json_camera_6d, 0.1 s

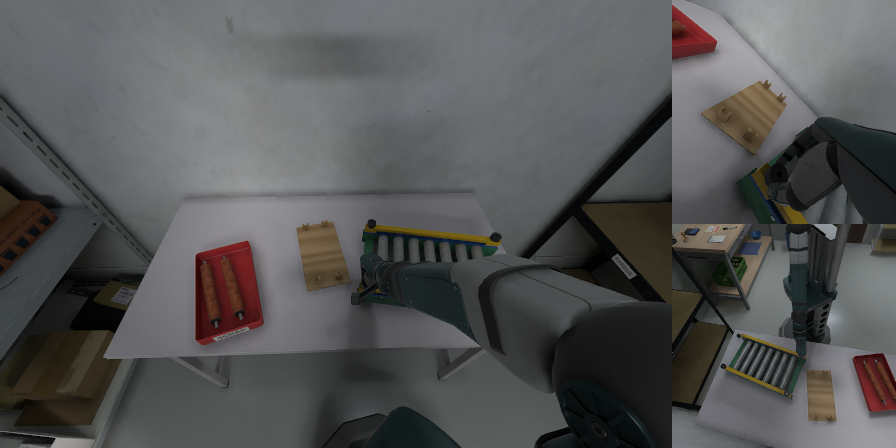R 84 158 712, -3 65 76, -18 -75 64, 13, tips 11 27 124, 16 64 126, 6 45 62. Base. Head 48 49. Camera 742, 0 -66 -75
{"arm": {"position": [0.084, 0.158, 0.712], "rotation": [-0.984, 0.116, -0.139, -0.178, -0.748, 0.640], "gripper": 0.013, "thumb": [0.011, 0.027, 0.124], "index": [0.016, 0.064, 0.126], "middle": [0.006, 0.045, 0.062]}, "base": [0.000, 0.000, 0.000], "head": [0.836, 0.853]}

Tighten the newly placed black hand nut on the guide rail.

{"arm": {"position": [0.087, 0.159, 0.711], "rotation": [-0.992, -0.041, -0.119, -0.048, -0.754, 0.655], "gripper": 0.000, "thumb": [0.020, 0.051, 0.117], "index": [0.019, 0.041, 0.117], "middle": [0.006, 0.045, 0.062]}, "base": [0.000, 0.000, 0.000], "head": [0.836, 0.853]}
